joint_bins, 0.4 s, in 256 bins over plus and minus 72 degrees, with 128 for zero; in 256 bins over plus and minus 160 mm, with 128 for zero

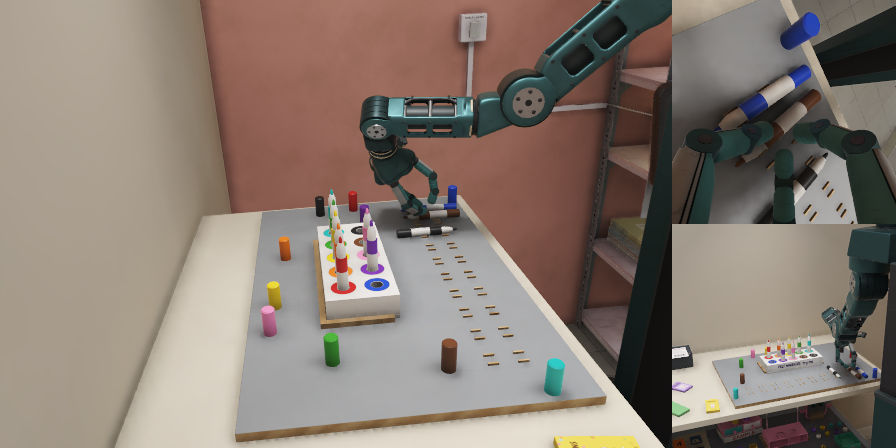R joints 32 39 52 -36 -93 -146, 393 -291 52, -55 17 -82, -13 95 29, 21, tips 0 -20 151, 16 9 150, -16 9 150. Torso joints 701. Camera 947 638 498, -32 -85 -41, -93 38 -6

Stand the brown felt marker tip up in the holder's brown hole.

128 129 122 128 132 131 47 128 123 131 135 132 132 120 132 132 128
